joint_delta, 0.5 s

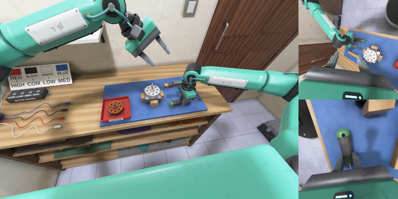R joints 82 59 -93 116 -98 83 -36, 504 -284 30, -1 0 -100, 100 6 -1, 27. L joints 101 21 -77 102 -72 62 -96, 506 -120 332, 1 -66 -75, 0 75 -66, 60. Torso joints 561. Base. Head -10 50. Camera 130 -15 547, 63 -11 -77, -17 -98 0

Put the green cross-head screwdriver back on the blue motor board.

R498501499503495497498543 L501500500501500500501500 B500500500
